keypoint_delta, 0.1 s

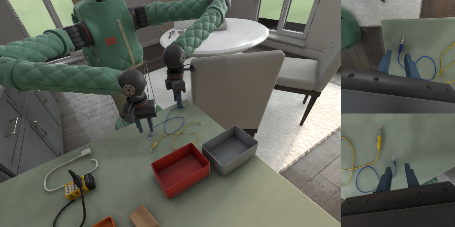R -157 471 488, 0 100 2, -100 0 -6, 31. L -26 471 647, -3 100 -2, 25 -1 -97, 32. Camera 1309, -8 64 77, 99 13 0

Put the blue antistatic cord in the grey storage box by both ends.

R501501500 L500501500
